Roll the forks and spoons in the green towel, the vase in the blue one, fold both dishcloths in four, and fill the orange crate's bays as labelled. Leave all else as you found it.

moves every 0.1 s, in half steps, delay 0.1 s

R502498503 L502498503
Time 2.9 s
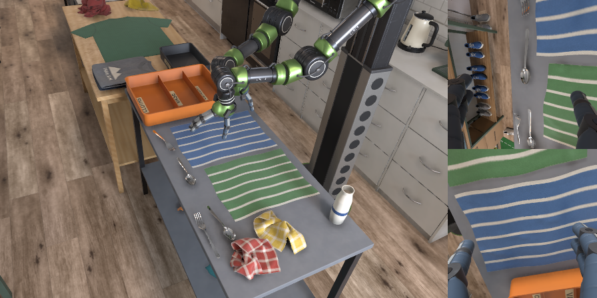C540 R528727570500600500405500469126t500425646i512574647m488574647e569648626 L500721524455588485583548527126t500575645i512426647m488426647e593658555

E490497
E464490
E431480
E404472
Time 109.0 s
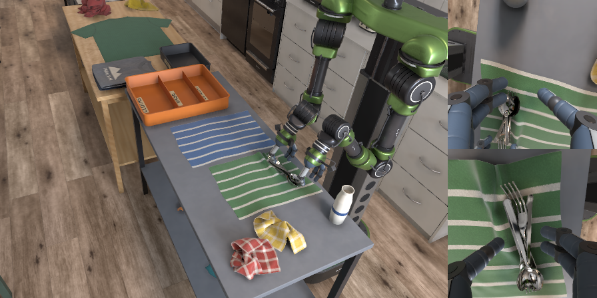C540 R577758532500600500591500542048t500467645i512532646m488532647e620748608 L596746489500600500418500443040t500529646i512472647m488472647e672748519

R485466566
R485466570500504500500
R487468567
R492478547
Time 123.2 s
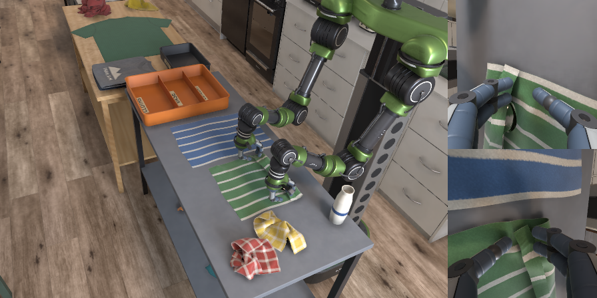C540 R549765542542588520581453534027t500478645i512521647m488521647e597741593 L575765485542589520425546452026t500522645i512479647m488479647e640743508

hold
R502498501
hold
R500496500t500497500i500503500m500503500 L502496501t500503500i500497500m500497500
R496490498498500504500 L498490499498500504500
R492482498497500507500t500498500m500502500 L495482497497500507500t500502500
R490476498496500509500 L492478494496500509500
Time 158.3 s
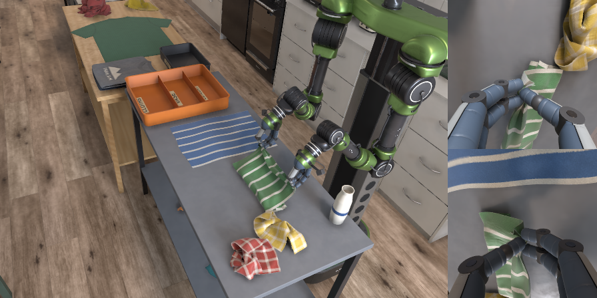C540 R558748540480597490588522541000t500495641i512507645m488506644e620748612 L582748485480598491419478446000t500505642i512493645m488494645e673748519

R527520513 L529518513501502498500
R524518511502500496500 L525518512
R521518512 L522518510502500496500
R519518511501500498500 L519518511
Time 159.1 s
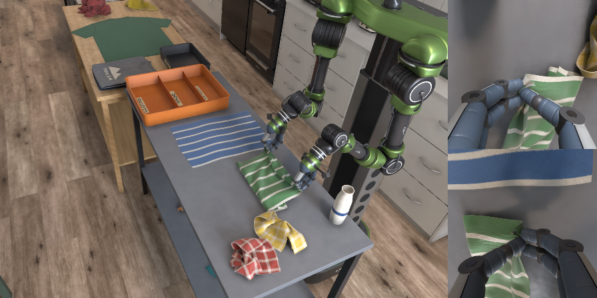C540 R565755543483598492589519542000t500495641i512507645m488506644e625748620 L589755488483598492418481446000t500505642i512493645m488494645e685747522

R517516510 L518518508
R515518509501500498500 L518516508501500498500
R516518508501500498500 L516516508501500498500
R515518507502500496500 L515516507
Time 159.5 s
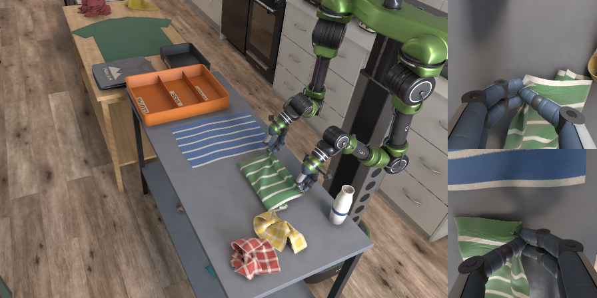C540 R568758545484598492589518542000t500495641i512507645m488506644e626748623 L592758489484598492418482446000t500505642i512493645m488494645e689746523

R513518506 L515518507502500496500
R511516505 L513518506
R513518506501500498500 L513518506
R513518506502500496500 L511518505501500498500
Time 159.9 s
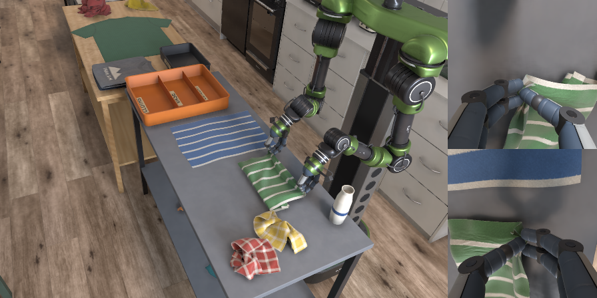C540 R570761546485599493589517542000t500495641i512507645m488506644e627748626 L595761490485599493417484446000t500505642i512493645m488494645e692745524

R510518507 L511518505
R510516507502500496500 L511518505502500496500
R509516504 L510516507
R507510503
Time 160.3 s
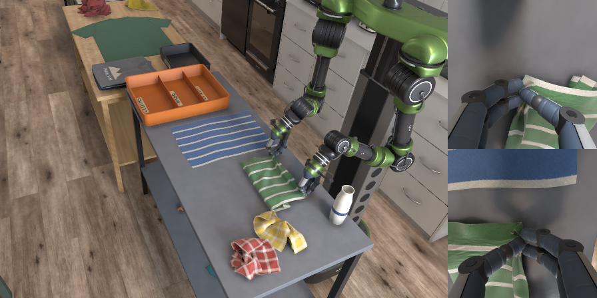C540 R571764547487599494590514542000t500495641i512507645m488506644e628748628 L596765491487599494417486446000t500505642i512493645m488494645e695745525

L505504503
hold
hold
hold
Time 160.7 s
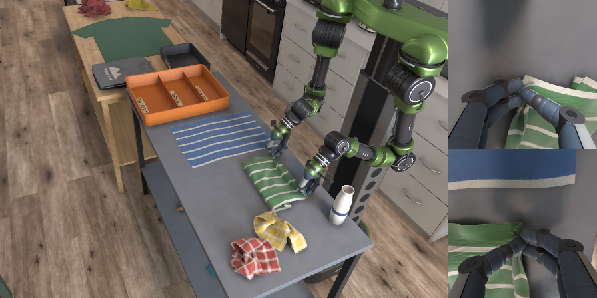C540 R572765547488599494590514542000t500495641i512507645m488506644e629748629 L597766492487599494417486446000t500505642i512493645m488494645e696744525

R493494497 L493492497
R486488491 L484486492
R479484488 L479482488
R477482487 L477482487
R477482487 L477484487
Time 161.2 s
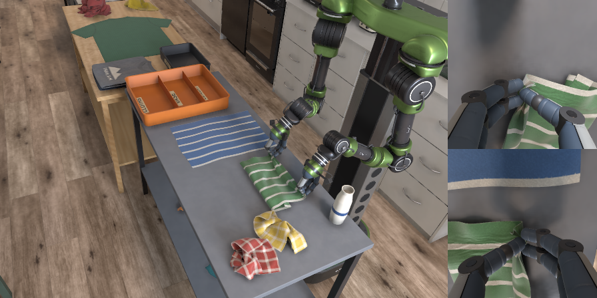C540 R570764546488599494590514542000t500495641i512507645m488506644e628748626 L595764490487599494417486446000t500505642i512493645m488494645e693745524

R479482488 L478484490
R479482488 L479484488
R477484487 L477484487
R477486487 L475484486
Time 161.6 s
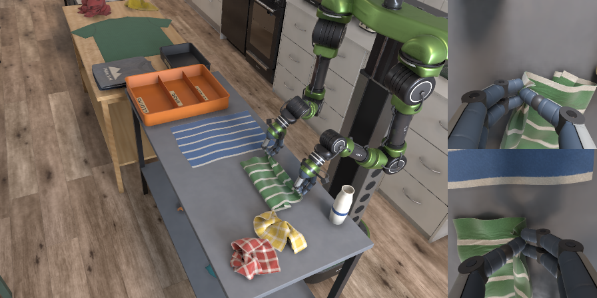C540 R566761543488599494590514542000t500495641i512507645m488506644e625748621 L591761488487599494417486446000t500505642i512493645m488494645e686747523

R477488487 L475486486
R477490487 L475490486
R477492487 L475492486
R475490486 L475492486
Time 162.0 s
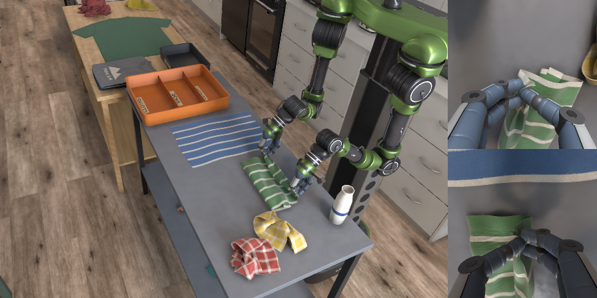C540 R561759541488599494590514542000t500495641i512507645m488506644e622748616 L586759485487599494417486446000t500505642i512493645m488494645e680748521

R475492486 L474490486
R476492485 L474492484
R477492487 L476492485
L485494491
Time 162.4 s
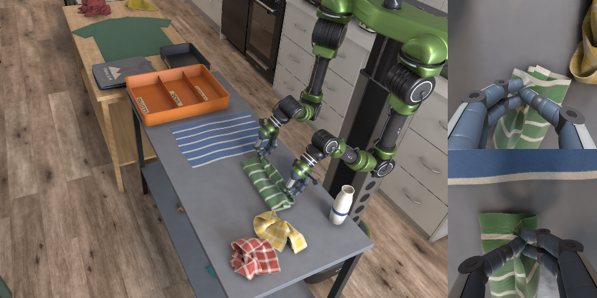C540 R557758538488599494590514542000t500495641i512507645m488506644e620748612 L581758483487599494417486446000t500505642i512493645m488494645e674748519

R495496497
hold
hold
hold
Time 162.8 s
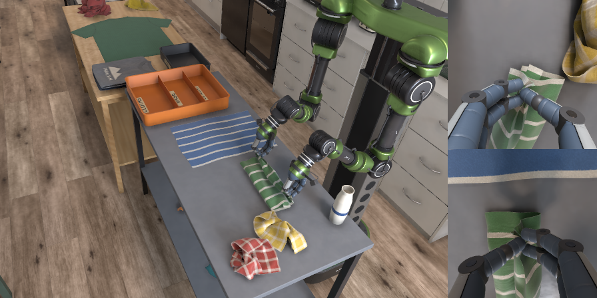C540 R555757537488599494590514542000t500495641i512507645m488506644e618748610 L579757481487599494417486446000t500505642i512493645m488494645e671748518

hold
L500498500
R500492500e500492500 L502490501e498492499
R502476501e500478500 L502476501e498478499
R502458501e498462499 L502458501e498462499
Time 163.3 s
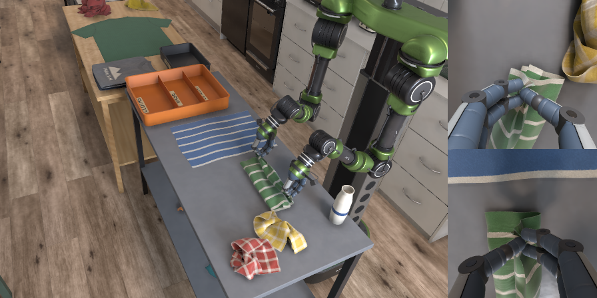C540 R555757537488599494590514542000t500495641i512507645m488506644e618748610 L579757481487599494417486446000t500505642i512493645m488494645e671748518

R502444501e497452497 L502444501e495452497
R502440501e496448494 L501438503e493450497
R502440501e497450497 L501440503e493450497
R501446503e499450497 L501446503e496450498
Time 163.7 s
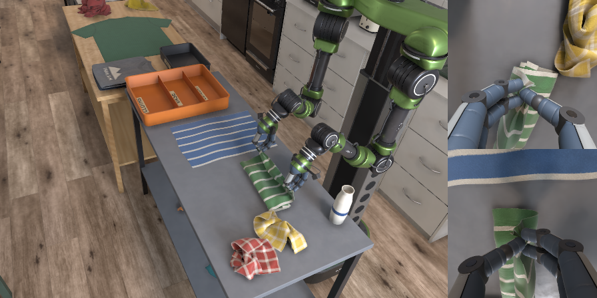C540 R555748537488599494590514542000t500495641i512507645m488506644e618740609 L579748481487599494417486446000t500505642i512493645m488494645e670741518

R501450503e500450500 L502452501e500450500
R501452503e500450500 L502452501e500450500
R502452501e500450500 L502452501e498450499
R502452501e500450500 L502450501e498450499
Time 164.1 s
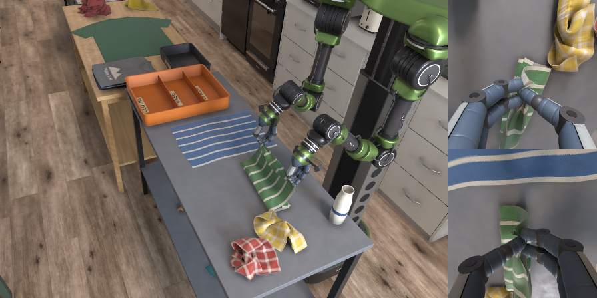C540 R555739537488599494590514542000t500495641i512507645m488506644e618731609 L579739481487599494417486446000t500505642i512493645m488494645e670732518

R502456501e501450503 L502456501e502450501
R502466501e504456506 L502466501e505454503
hold
hold
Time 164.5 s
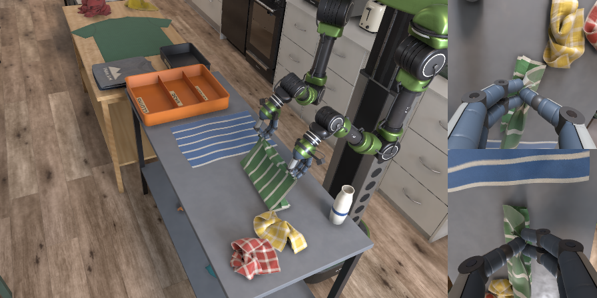C540 R555731537488599494590514542000t500495641i512507645m488506644e618723609 L579731481487599494417486446000t500505642i512493645m488494645e670723518

hold
hold
hold
hold
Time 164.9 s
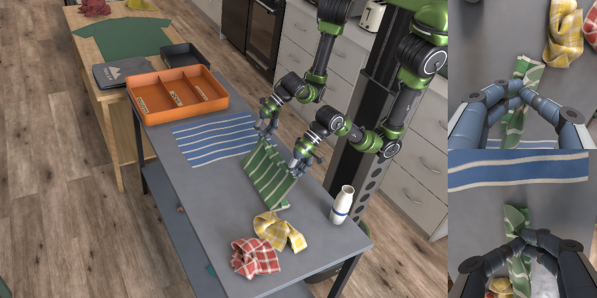C540 R555731537488599494590514542000t500495641i512507645m488506644e618721610 L579731481487599494417486446000t500505642i512493645m488494645e671722518

R504494502 L504494502
R505488503 L505488503
R505486503 L505486503
R505484503 L507484503
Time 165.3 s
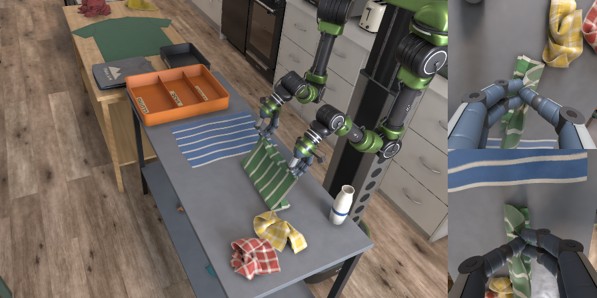C540 R555729537488599494590514542000t500495641i512507645m488506644e618721610 L579730481487599494417486446000t500505642i512493645m488494645e671722518

R505484503 L507484503
R505484503 L507484503
R505486503 L505484503
R505486503 L505486503
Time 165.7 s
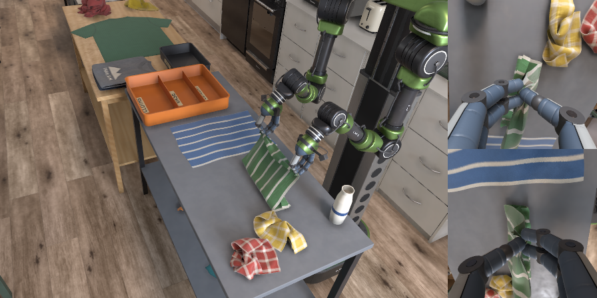C540 R556727537488599494590514542000t500495641i512507645m488506644e618721609 L580727482487599494417486446000t500505642i512493645m488494645e670722518

R505484503 L505486503
R505486503 L507486503
R505490503
hold
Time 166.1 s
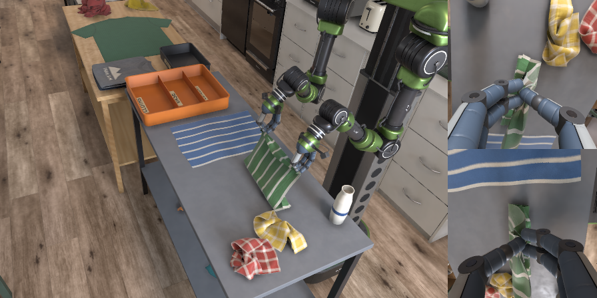C540 R556725537488599494590514542000t500495641i512507645m488506644e617721608 L581725482487599494417486446000t500505642i512493645m488494645e669722518

L502496501
hold
hold
hold
hold
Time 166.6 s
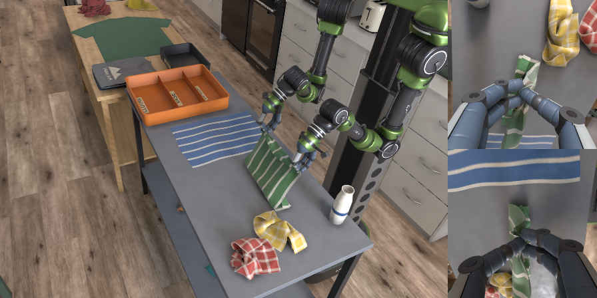C540 R557724537488599494590514542000t500495641i512507645m488506644e617721608 L581724482487599494417486446000t500505642i512493645m488494645e669722518

R505494503 L505494504
R507490503 L508490506
R508486506 L510488507
R510486507 L510488507
R512490508 L510490507
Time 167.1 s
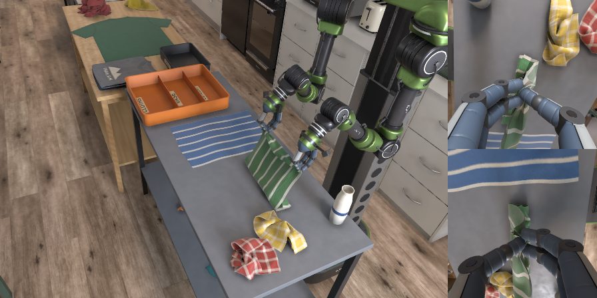C540 R557723538487599494590514542000t500495641i512507645m488506644e617721608 L582723482487599494417486446000t500505642i512493645m488494645e669722518

R514492509 L512492508
R515498509 L515498509
R519504511 L519502511
R521510512 L523508513
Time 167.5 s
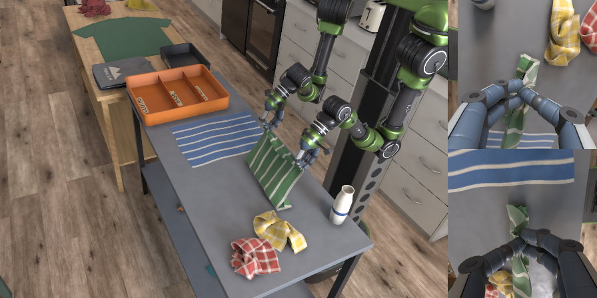C540 R559722539487599494590514542000t500495641i512507645m488506644e618721608 L584722483487599494417486446000t500505642i512493645m488494645e671722518

R523514513 L525512514
R525516514 L525516514
R526516514 L524516515
R524516515 L524516515
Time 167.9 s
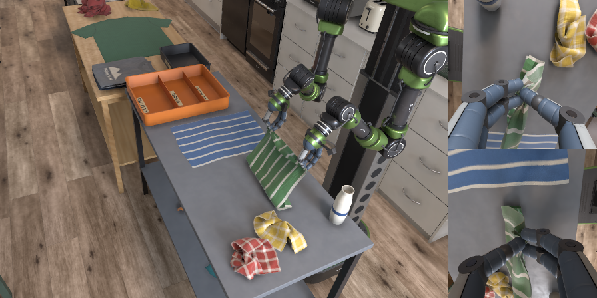C540 R563724541487599494590514542000t500495641i512507645m488506644e620722613 L588724485487599494417486446000t500505642i512493645m488494645e676722520

R524516515 L524516515
R524518515 L525518514
R525520514 L525520514
R525522514 L526524514
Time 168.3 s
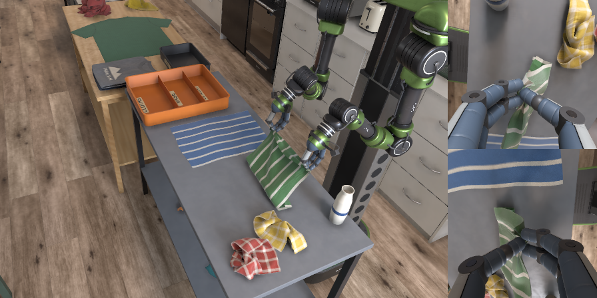C540 R567727543487599494590514542000t500495641i512507645m488506644e623722618 L592727488487599494417486446000t500505642i512493645m488494645e683721522

R525526514 L525526514
R526530516 L526530514
R526532516 L526532516
R526534516 L524534515
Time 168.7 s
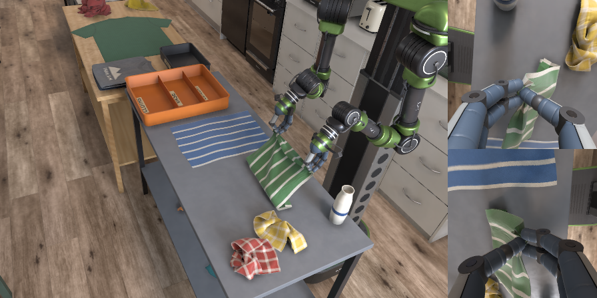C540 R571732545487599494590514542000t500495641i512507645m488506644e626722624 L596732490487599494417486446000t500505642i512493645m488494645e691719524

R524534515 L524534515
R522534515 L525534514
R520534514 L523534513
R519532511 L519532511
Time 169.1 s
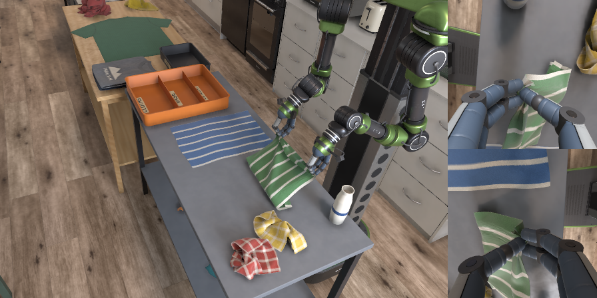C540 R575738548487599494590514542000t500495641i512507645m488506644e629721631 L600738493487599494417486446000t500505642i512493645m488494645e700717526

R517532510 L515532511
R514532509 L512532508
R511532510 L510532507
R510532507 L510530507
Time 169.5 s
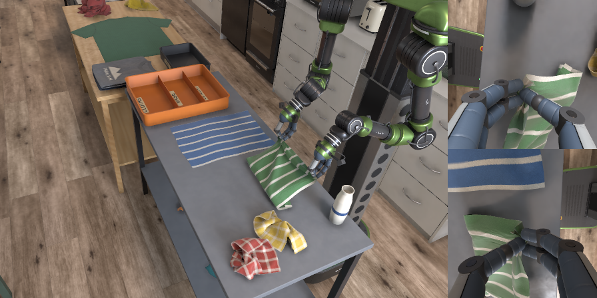C540 R578744550487599494590514542000t500495641i512507645m488506644e631720636 L603744494487599494417486446000t500505642i512493645m488494645e705714526

R510532507 L510530507
R510530507 L510530507
R510530507 L510532507
R508530506 L508532506
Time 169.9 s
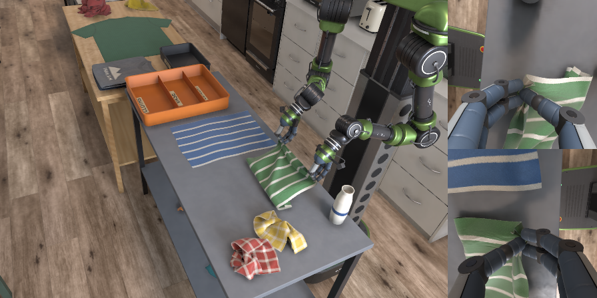C540 R580750551487599494590514542000t500495641i512507645m488506644e632719640 L604750495487599494417486446000t500505642i512493645m488494645e709713527

R508530506 L506530505
R505528504501500498500 L505528504501500498500
R505528504 L505528503502500496500
R504526502502500496500 L502526501
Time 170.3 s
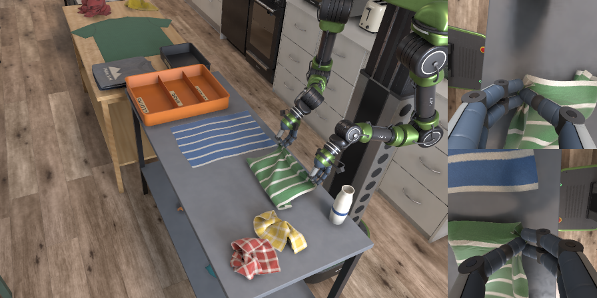C540 R581755552488599494590513542000t500495641i512507645m488506644e632718642 L606756496488599494417486446000t500505642i512493645m488494645e711712527

R502526501 L500526500502500496500
R500526500502500496500 L500524500502500496500
R500526500502500496500 L502526501502500496500
R502526501502500496500 L500524500500500496500
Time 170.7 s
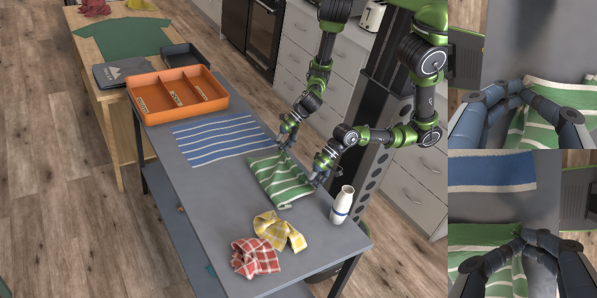C540 R582760552490599495590511542000t500495641i512507645m488506644e632718642 L606760496490599495417489446000t500505642i512493645m488494645e710712527

R502522501502500496500 L500524500500500496500
R502516501
hold
hold
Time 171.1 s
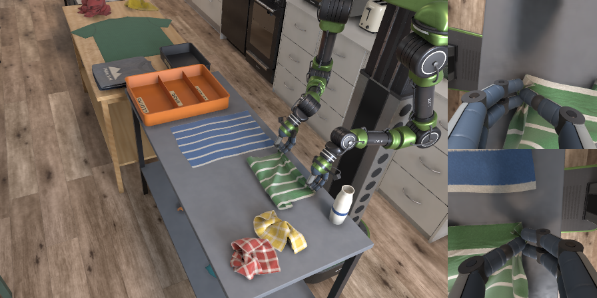C540 R582765552492600497590509542000t500495641i512507645m488506644e632719642 L606765496492600496417491446000t500505642i512493645m488494645e709713526

L502500501
hold
hold
hold
R502498501t500518490i500483492
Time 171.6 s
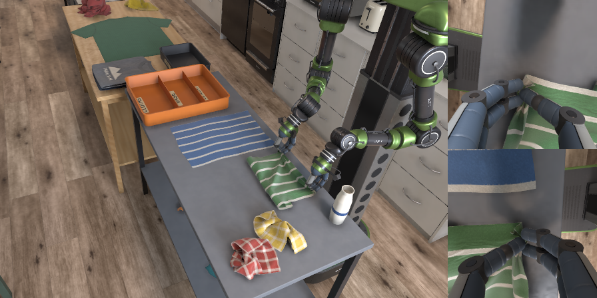C540 R582765552492600497590509542000t500495641i512507645m488506644e632719642 L606765496492600496417491446000t500505642i512493645m488494645e709713526

Rt500510494i500490495m500492496 L501498503t500487493i500511494m500510495
Rt500495501i500504500m500505501 Lt500504500i500497499m500496500
R501498503t500484504i500513502m500514503 Lt500516503i500488501m500486502
Rt500482505i500515502m500516503 Lt500519503i500486502m500484502
Lt500515503
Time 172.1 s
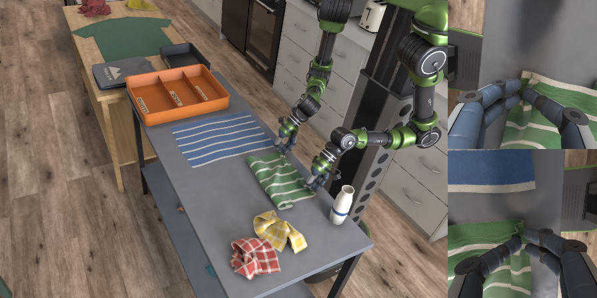C540 R582765552492600497590509542010t500486643i512513645m488513646e632718642 L606765496492600496417491446009t500513644i512487645m488487646e709713526

Rt500494501m500506500 Lt500506501m500494501
Rt500499500i500502500m500502500 Li500498500
hold
R500498500t500496500i500504500m500504500 L502498501t500504500i500496500m500496500
R501490498t500494500i500506500m500506500 L502490501t500506500i500494500m500494500
